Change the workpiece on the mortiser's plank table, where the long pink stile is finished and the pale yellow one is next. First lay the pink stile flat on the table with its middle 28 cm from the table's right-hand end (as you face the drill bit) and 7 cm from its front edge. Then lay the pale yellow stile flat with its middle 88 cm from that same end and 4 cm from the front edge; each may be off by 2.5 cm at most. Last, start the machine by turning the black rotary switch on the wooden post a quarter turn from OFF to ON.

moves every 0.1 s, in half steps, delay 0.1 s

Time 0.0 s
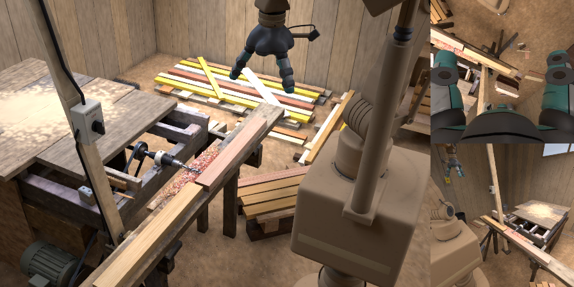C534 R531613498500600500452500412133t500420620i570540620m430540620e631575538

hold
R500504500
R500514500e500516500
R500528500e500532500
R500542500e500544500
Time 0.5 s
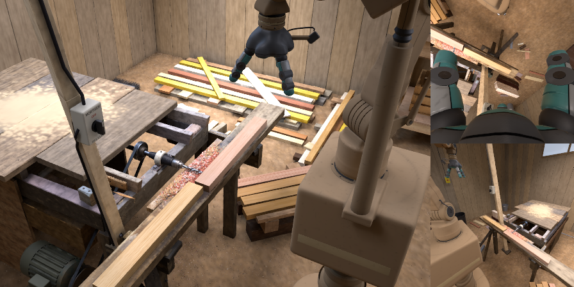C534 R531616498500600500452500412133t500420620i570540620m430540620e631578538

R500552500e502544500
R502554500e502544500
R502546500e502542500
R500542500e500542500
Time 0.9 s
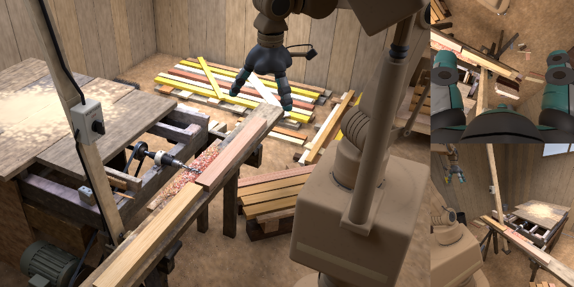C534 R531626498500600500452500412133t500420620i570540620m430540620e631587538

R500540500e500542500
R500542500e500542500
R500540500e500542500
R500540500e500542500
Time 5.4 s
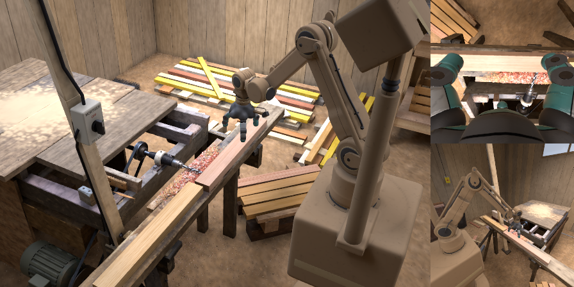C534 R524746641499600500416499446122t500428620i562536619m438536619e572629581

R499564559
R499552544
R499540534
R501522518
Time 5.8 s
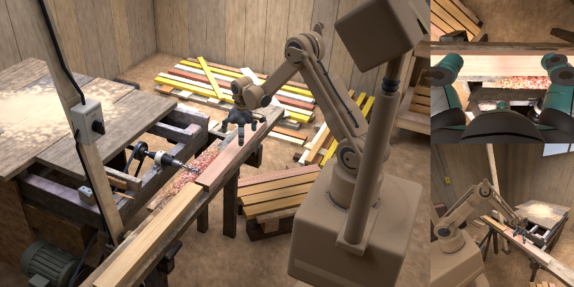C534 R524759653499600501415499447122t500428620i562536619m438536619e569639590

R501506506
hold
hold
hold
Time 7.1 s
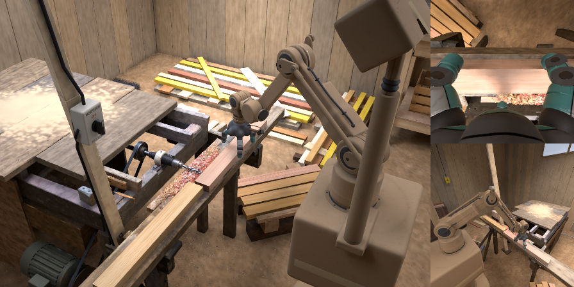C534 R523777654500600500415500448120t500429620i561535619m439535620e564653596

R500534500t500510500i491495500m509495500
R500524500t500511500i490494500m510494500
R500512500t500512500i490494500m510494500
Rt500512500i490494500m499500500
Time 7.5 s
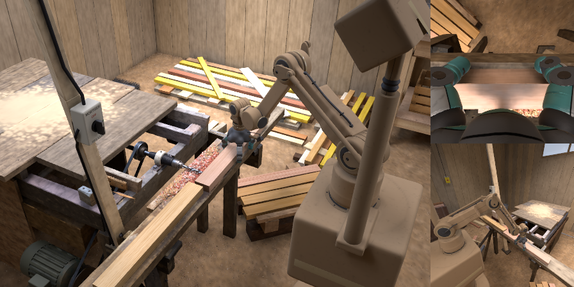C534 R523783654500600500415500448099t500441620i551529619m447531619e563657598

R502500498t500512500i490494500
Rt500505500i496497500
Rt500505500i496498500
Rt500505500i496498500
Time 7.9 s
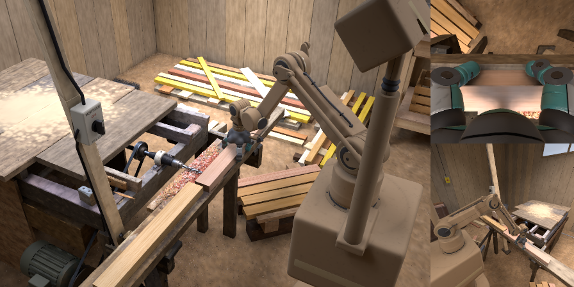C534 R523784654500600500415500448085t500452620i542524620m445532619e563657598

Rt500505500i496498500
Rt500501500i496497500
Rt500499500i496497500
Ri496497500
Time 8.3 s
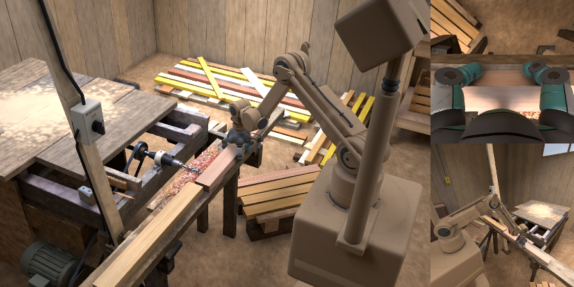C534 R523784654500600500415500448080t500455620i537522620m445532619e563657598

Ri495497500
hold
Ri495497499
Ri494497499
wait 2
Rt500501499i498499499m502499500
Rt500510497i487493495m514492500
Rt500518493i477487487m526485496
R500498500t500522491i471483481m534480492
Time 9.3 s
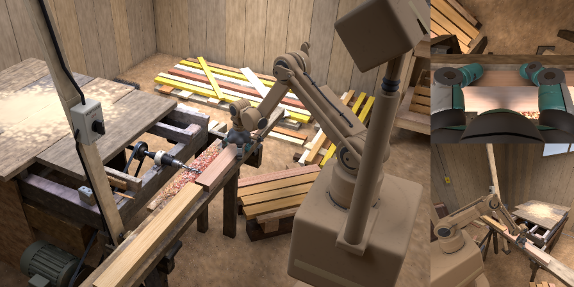C534 R523784654500600500415500448071t500462618i532518619m446531619e563657598

R500488500t500517492i475485482
R502478500t500512494i478487484
R504466499t500508496
R505456497500500500500i481489485
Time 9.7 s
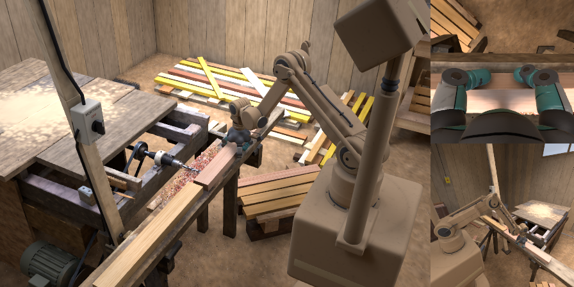C534 R524781654500600500415500448063t500470614i526515617m443533619e563655597

R505452497
R503458496
R502474498
hold
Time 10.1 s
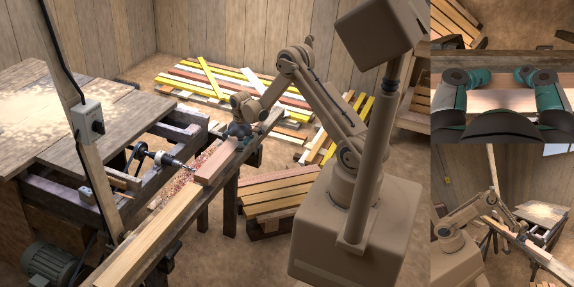C534 R524774654501600500415500448063t500470615i526515617m443533619e565649595

hold
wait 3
R500494500502500502500
hold
hold
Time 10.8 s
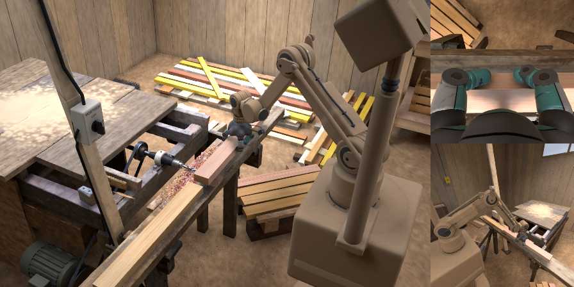C534 R524774654500600500415500448063t500470615i526515617m443533619e565649595

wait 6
R502494500
R508494513
R515492531
R523492546
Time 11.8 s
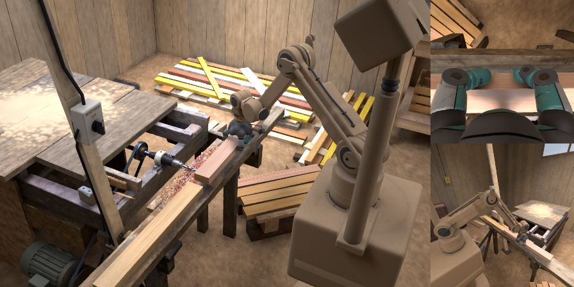C534 R525774657500600500415500448063t500470615i526515617m443533619e566650596

R527492557
R533494570
R538492581
R542492590
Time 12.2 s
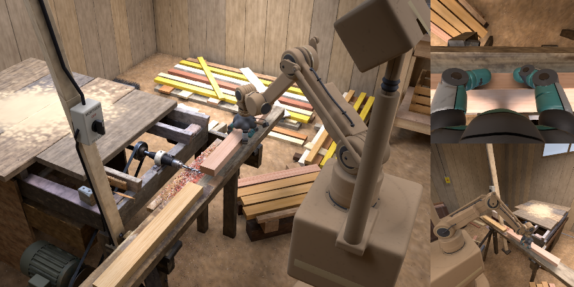C534 R532773671500600500415500448063t500470615i526515617m443533619e570655602

R543492596
R541494598
R536498591
R530508578
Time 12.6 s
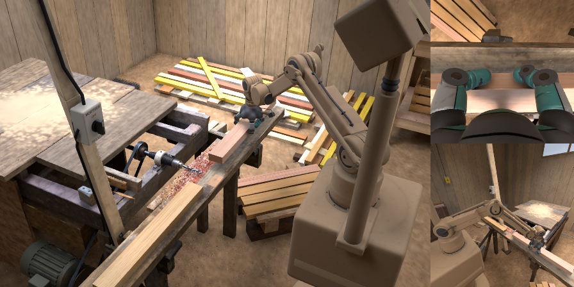C534 R539773691500600499415500448063t500470615i526515617m443533619e576665609

R525522561
R514532537
R507538519
R501532506
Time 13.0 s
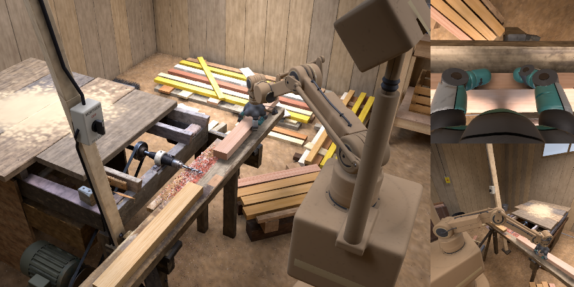C534 R543780700500600500415500448063t500470615i526515617m443533619e578678613

R500522500
R500508498
R500504498500500500500t500506497i482490486m536479492
R500502500t500496503i492496496m528484498
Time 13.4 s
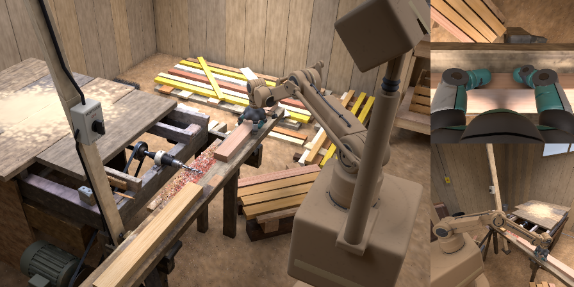C534 R543784700500600500415500448063t500471615i526515617m443533619e578680614

R500498500t500477507i516509505m510494502
Rt500463506i534520503m497502501
Rt500465501i537522500m494503500
Rt500476498i530517496m492504499
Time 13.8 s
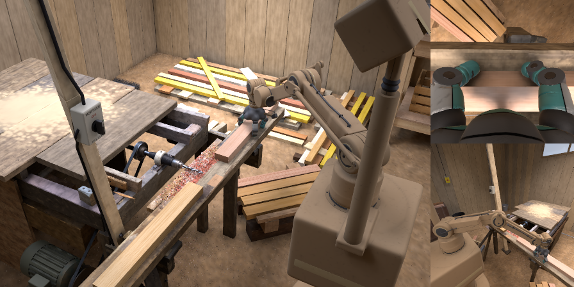C534 R543783700500600500415500448104t500439622i550529622m441534620e578680614

Rt500489498i513508497m496503499
Ri504502499
hold
hold
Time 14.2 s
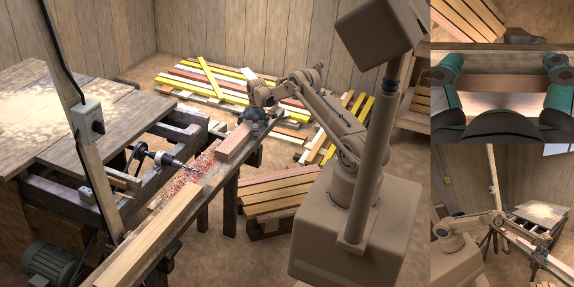C534 R543783700500600500415500448124t500428620i563537619m437536619e578680614

hold
Rm501500500
hold
Ri499500500
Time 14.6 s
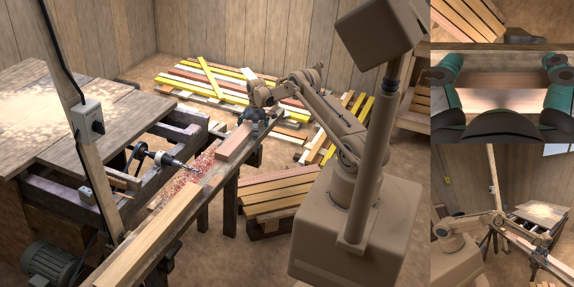C534 R543783700500600500415500448123t500428620i563536619m438536619e578680614

hold
hold
hold
hold
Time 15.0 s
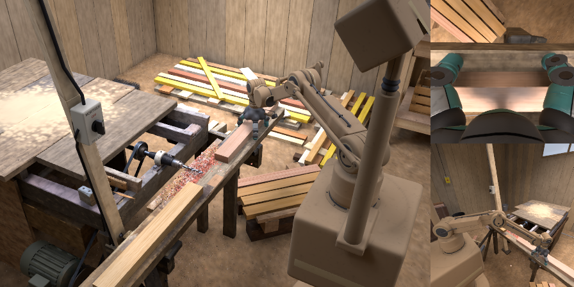C534 R543783700500600500415500448123t500428620i562536619m438536619e578680614

hold
hold
hold
hold
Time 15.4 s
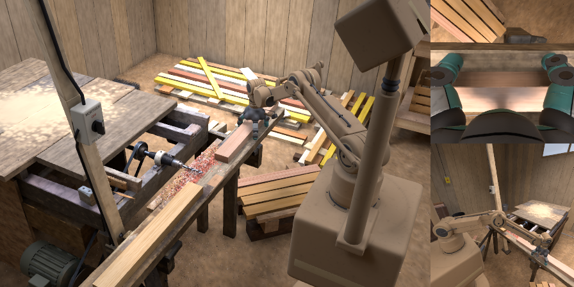C534 R543783700500600500415500448123t500428620i562536619m438536619e578680614

hold
hold
hold
hold
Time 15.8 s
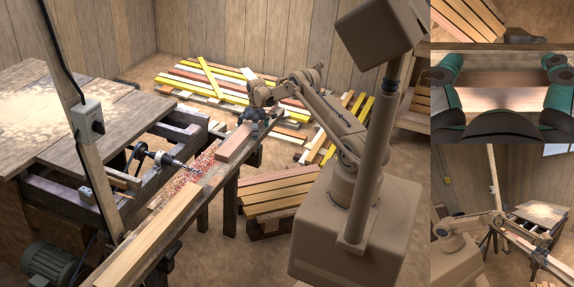C534 R543783700500600500415500448123t500428620i562536619m438536619e578680614

hold
hold
R500482498
R500462498
R500440498
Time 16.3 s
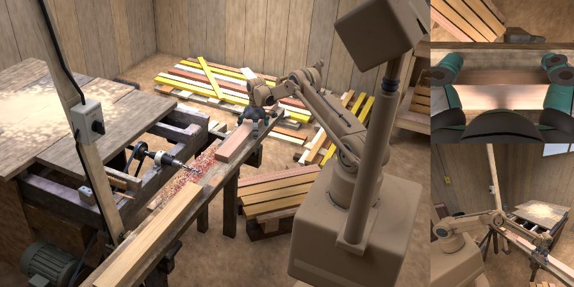C534 R543780700500600500415500448123t500428620i562536619m438536619e578677613

R499430496
R489420480
R478420460
R464440433
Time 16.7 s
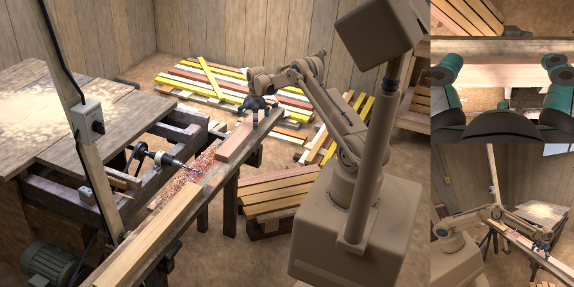C534 R541764696500600500415500448123t500428620i562536619m438536619e577663609

R453468415
R446488404
R445498402
R445500402
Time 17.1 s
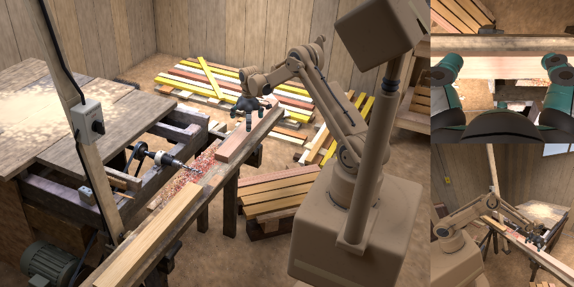C534 R531760677500600500415500448123t500428620i562536619m438536619e573650600

R445502402
R447502400
R445502400
R445500402
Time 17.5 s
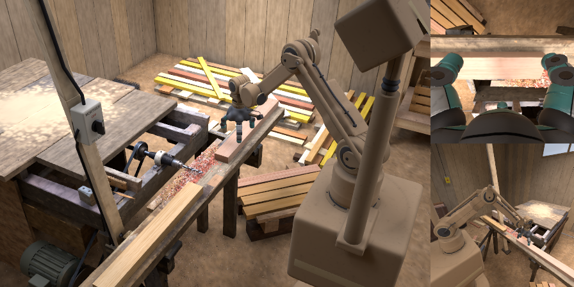C534 R520760657500600501415500448123t500428620i562536619m438536619e567643591

R445502402
R447500402
R447500402
R445500402
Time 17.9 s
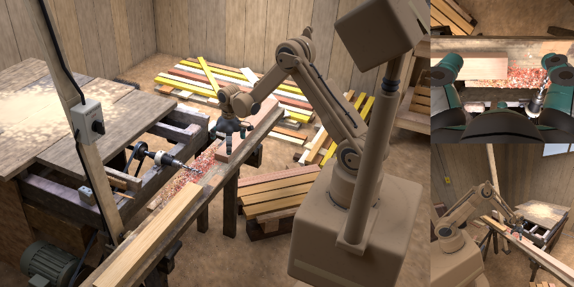C534 R509761636500600501415500448123t500428620i562536619m438536619e561638582

R445502402
R447502402
R447500402
R447500402
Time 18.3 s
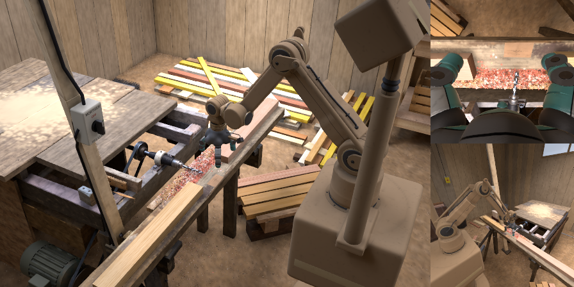C534 R498761615500600501415500448123t500428620i562536619m438536619e554636573

R445500402
R445500402
R447500402
R447502402
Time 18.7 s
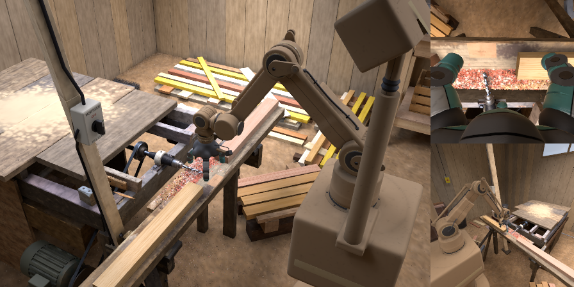C534 R487761595500600501415501448123t500428620i562536619m438536619e549636562

R447502402
R445500402
R447500402
R447500402
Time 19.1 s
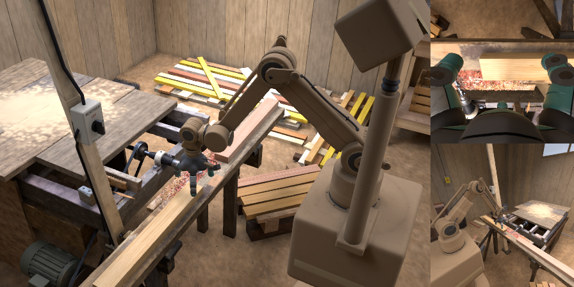C534 R476762574500600501415501448123t500428620i562536619m438536619e543637552

R446502404
R445500402
R447500402
R446500404
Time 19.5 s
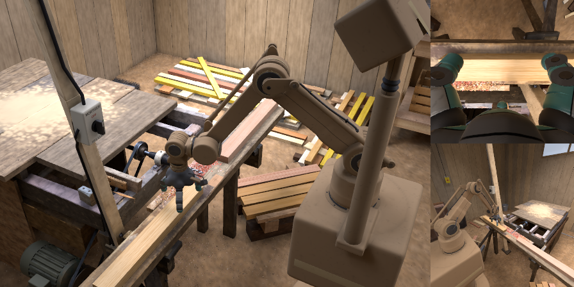C534 R465762553500600501415501448123t500428620i562536619m438536619e538639541

R448502407
R453500415
R459500425
R467500440
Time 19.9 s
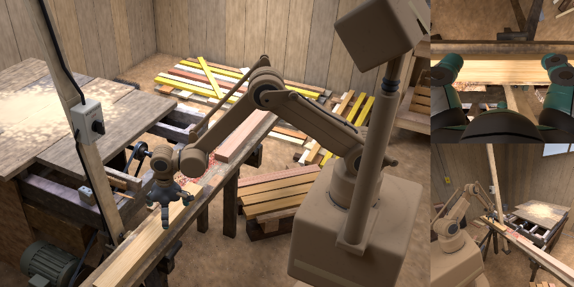C534 R456762535500600501415501448123t500428620i562536619m438536619e535643532

R475500455
R488500476
hold
hold
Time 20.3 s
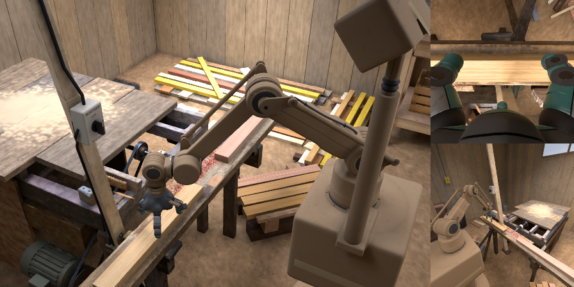C534 R452762529500600500415500448123t500428620i562536619m438536619e533645529

R500498500
R500502500
R495518503
R491536507
R489554506
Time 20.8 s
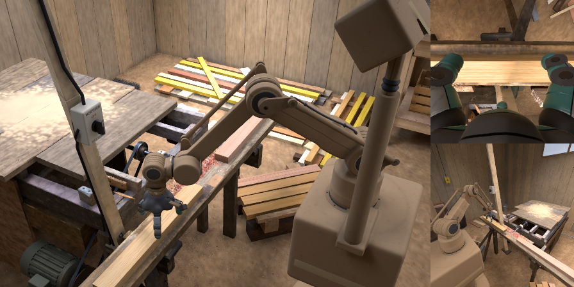C534 R452765529500600500415500448123t500428620i562536619m438536619e532648530

R491564505t500502500i498499500m502499500
R496564501t500505500i495497500m505497500
R500558502t500508500i493496500m508496500
R502544500t500510500i491495500m509495500
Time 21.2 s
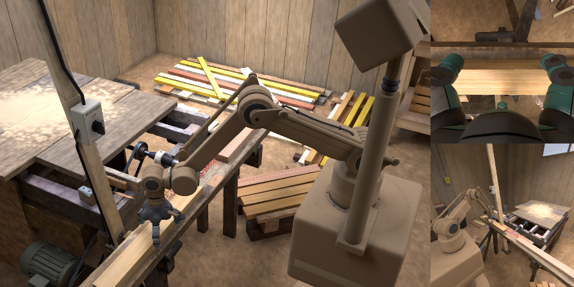C534 R450778530500600500415500448116t500431620i559534619m441534619e527658530

R502532500t500511500i490494500m510494500
R500516500t500511500i490494500m510494500
Rt500511500i490494500m500500501
Rt500512500i489494500m499501500
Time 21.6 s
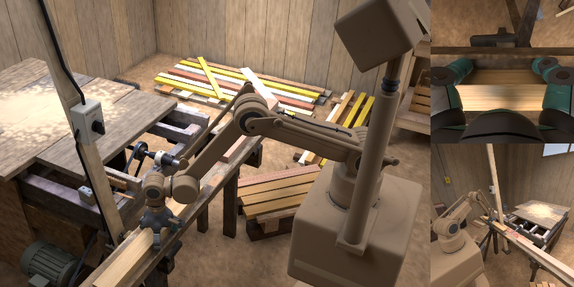C534 R450784530500600500415500448094t500444620i549528619m448530619e525662530

Rt500505500i496497500
Rt500505500i496498500
Rt500505500i496498500
Rt500505500
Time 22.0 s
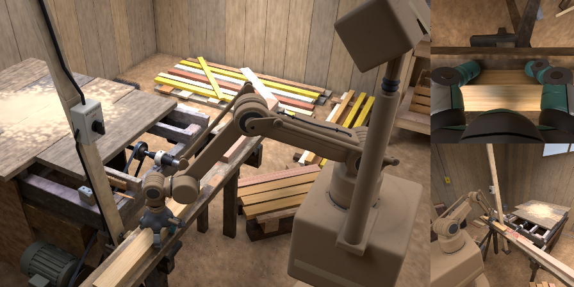C534 R450784530500600500415500448085t500453620i542524620m446531619e525662530

Rt500501500i496497500
R500500500i496497500
Ri496497500
Ri495497500
hold
Ri495497500
Ri494497499
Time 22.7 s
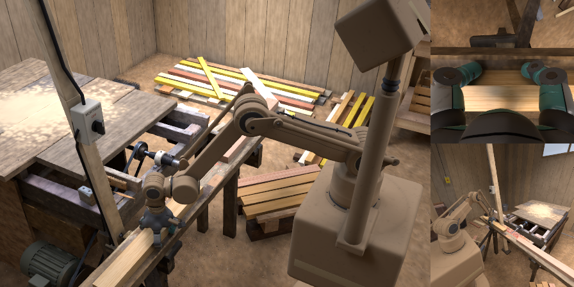C534 R450784530500600500415500448080t500455620i537521621m445532619e525662530

Rt500502500i497499499m502499501
Rt500510497i487493494m514492500
Rt500519493i477487487m526485496
R500498500t500522490i472484481m534480491
R500488500i475486483
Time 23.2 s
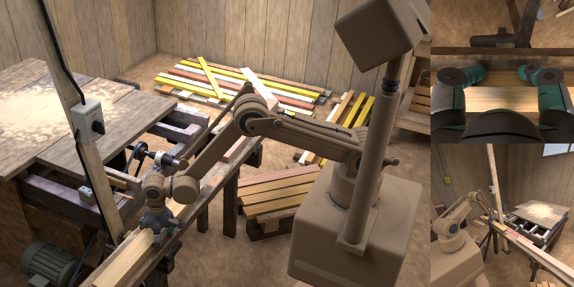C534 R450784530500600500415500448067t500466617i530517618m445532619e525662530

R502478500t500512494i478488485
R504464499
R505456497t500508496i481489486
R505452497
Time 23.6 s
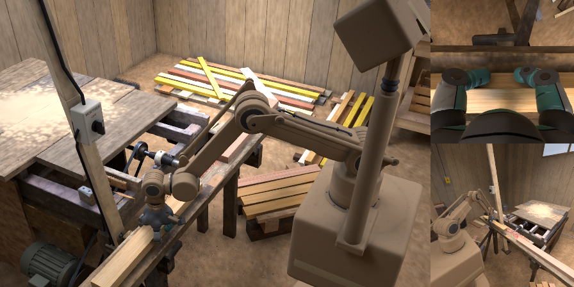C534 R451778530500600500415500448064t500470615i527515617m443533619e527657530

R504460499
R504474501
R502486500
hold
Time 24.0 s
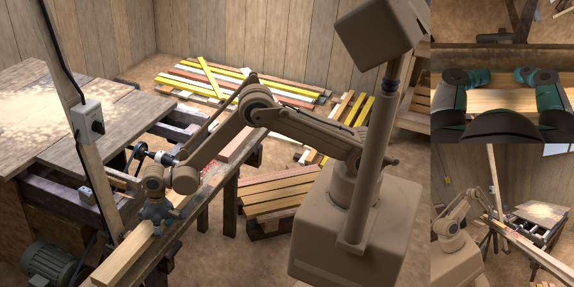C534 R451774530500600500415500448064t500470615i527515617m443533619e529654530

hold
R512494512
R523494524
R533492536
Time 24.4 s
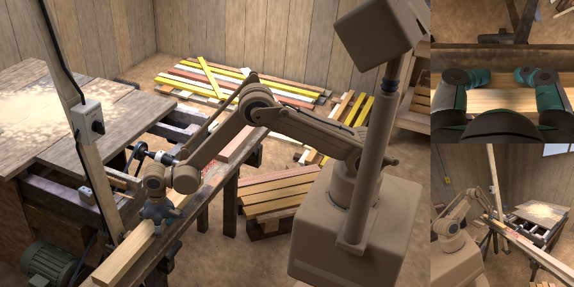C534 R453774532500600500415500448064t500470615i527515617m443533619e529652531

R539492545
R546492554
R553492561
R558492568
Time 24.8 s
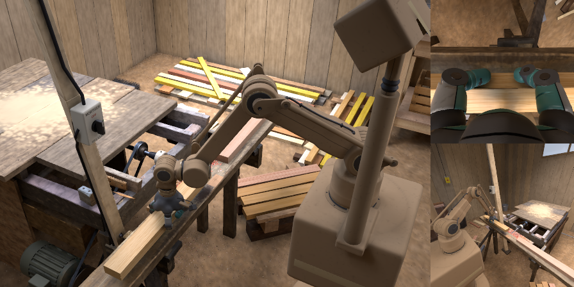C534 R462773543500600500415500448064t500470615i527515617m443533619e532648537

R561492577
R556494578
R551498573
R539512559
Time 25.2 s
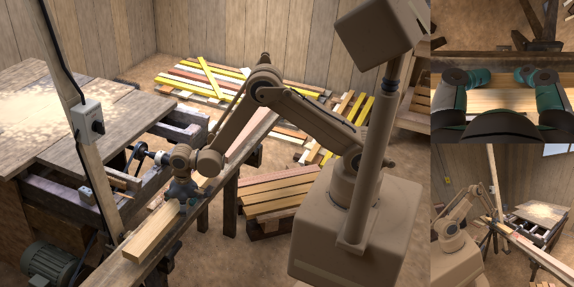C534 R473773559500600499415500448064t500470615i527515617m443533619e536644546

R529524545
R518534527
R510534514
R503528505
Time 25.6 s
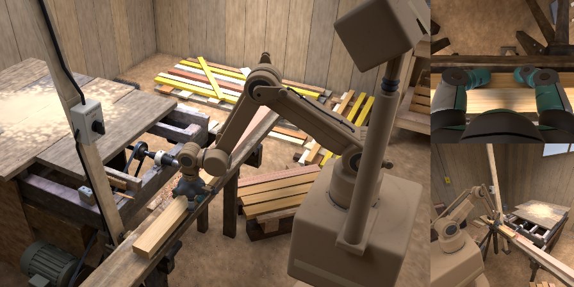C534 R477781566500600500415500448064t500470615i527515617m443533619e534649551

R500518500
R500508498
R502502498t500507497i482490487
R502500500t500497502i492496496m528484497
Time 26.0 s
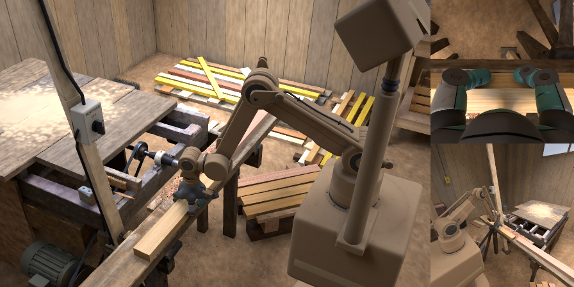C534 R477784566500600500415500448063t500470615i526515617m443533619e533652551

R500498500t500477506i516509505m510494502
Rt500463505i532518503m496502501
R500498500t500465502i535520501m494504501
Rt500473497i530517496m491505499
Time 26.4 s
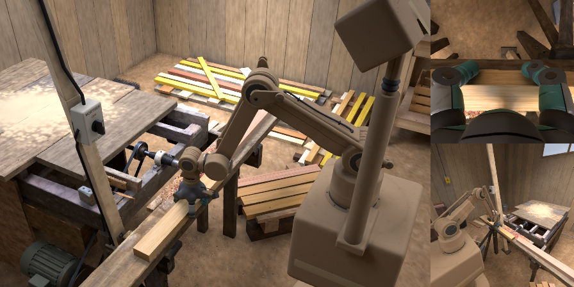C534 R477783566500600500415500448103t500439621i550529622m441534620e533651551

Rt500488498i514508497m496503499
Rt500496499i505503498
Rt500501500i499500500
hold
